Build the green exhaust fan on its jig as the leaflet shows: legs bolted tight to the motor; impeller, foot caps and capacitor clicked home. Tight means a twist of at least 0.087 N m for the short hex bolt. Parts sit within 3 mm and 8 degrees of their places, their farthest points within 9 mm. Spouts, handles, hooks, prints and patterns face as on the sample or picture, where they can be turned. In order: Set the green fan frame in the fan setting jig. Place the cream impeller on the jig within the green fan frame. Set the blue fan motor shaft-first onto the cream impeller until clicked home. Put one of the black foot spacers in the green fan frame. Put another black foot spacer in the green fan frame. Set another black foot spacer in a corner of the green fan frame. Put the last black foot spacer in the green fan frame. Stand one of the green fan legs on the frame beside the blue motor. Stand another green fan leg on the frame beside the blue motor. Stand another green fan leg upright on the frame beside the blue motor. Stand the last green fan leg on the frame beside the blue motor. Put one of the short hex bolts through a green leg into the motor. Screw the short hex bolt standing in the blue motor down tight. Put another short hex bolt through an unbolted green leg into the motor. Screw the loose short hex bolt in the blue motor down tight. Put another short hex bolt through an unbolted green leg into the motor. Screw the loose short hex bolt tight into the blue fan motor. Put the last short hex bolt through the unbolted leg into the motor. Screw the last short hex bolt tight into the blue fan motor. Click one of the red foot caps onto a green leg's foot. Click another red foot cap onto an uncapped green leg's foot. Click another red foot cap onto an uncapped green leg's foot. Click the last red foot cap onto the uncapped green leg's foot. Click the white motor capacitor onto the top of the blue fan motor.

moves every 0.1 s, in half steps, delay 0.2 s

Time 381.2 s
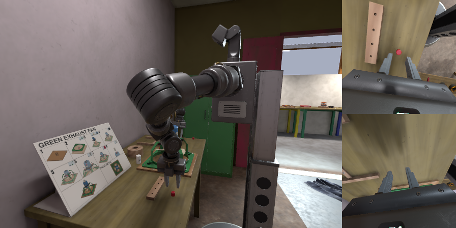C508 R516598584494598479597500474036e568505628 L502603417505598521597501474036e490504348

R572502587501540498500e602480517
R573502590500540500500e603482511
R571502589500540500500e601484505
R571502589500540500500e595482500
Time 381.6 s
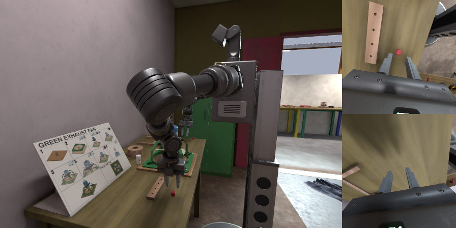C508 R529598600490598481588500452036e589502633 L502603417505598521597501474036e490504348

R573504590500542500500
R573504590500542500500
R568506582501538498500
R543518556503530499500
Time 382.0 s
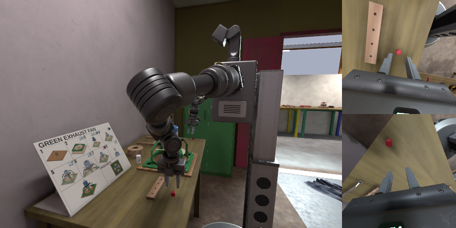C508 R545599620484597484568500427036e609499633 L502603417505598521597501474036e490504348

R515528523502520501500
R500524504500510500500
hold
hold
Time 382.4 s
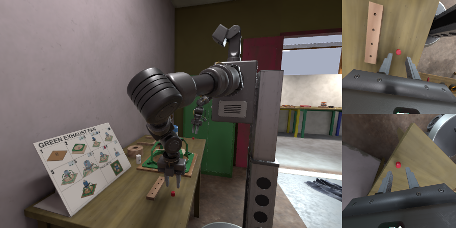C508 R555602632481598489551500414036e617498632 L502603417505598521597501474036e490504348

hold
hold
hold
R495514497
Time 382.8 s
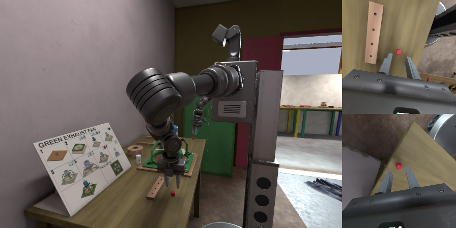C508 R554603632481598489550500413036e616498632 L502603417505598521597501474036e490504348

R491530495
R489544494
R488548496
R491538495
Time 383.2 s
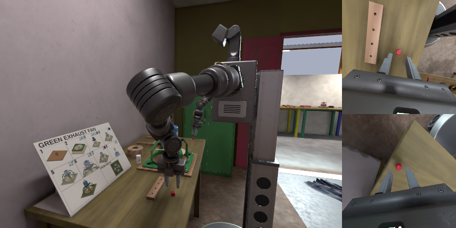C508 R554606631481598489550500413036e614499633 L502603417505598521597501474036e490504348

R496522498
R500508500
hold
hold
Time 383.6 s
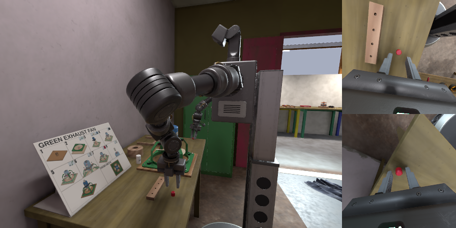C508 R552614631481598489550500413036e610503633 L502603417505598521597500474036e490504348

R500500500500500500464
hold
hold
hold
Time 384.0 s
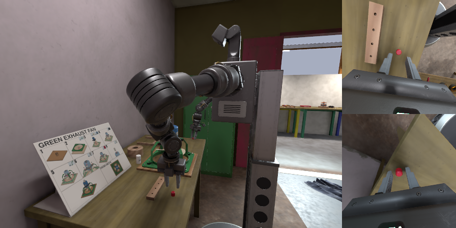C508 R552614631481598489550500413036e609503633 L502603417505598521597501474036e490504348

hold
hold
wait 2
R500484500
R498468495
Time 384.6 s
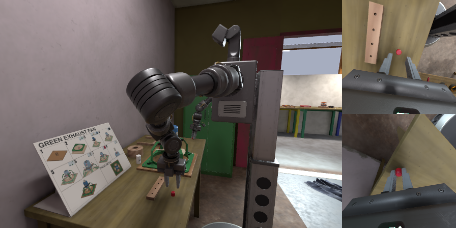C508 R552614631481598489550500413017e609503633 L502603417505598521597501474036e490504348

R494456472
R487454442
R483466415
R478480399
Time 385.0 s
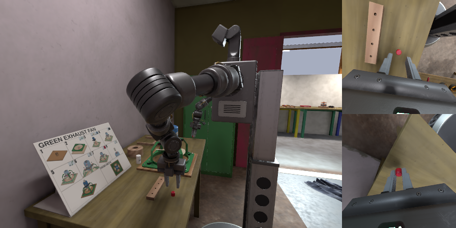C508 R551608627481598489550500413017e612501633 L502603417505598521597501474036e490504348

R476490390e464508504
R477492389e453510505
R477490389e440514503
R478490387
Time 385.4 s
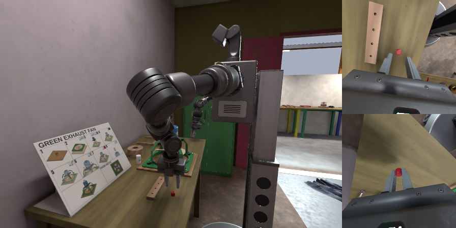C508 R547604607481598489550500413017e609501633 L502603417505598521597501474036e490504348

R478490387
R478490387
R478492391
R478492391
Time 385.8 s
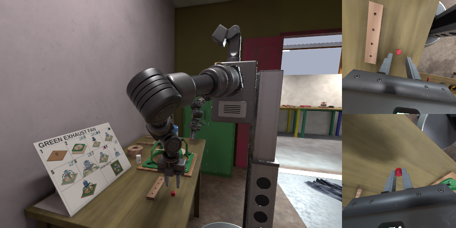C508 R543602587481598489550500413017e595505633 L502603417505598521597501474036e490504348

R478490390e359526458
R478490390
R478490390
R477490389
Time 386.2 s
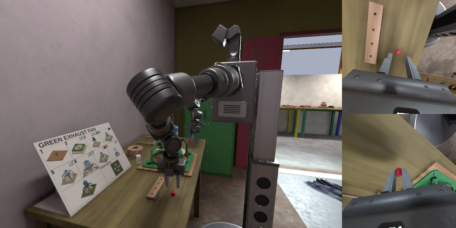C508 R538600563481597489550500413017e572512628 L502603417505598521597501474036e490504348

R477490389e335500380
R478492390e338476361
R478494390501500498500
R479498397e387476353
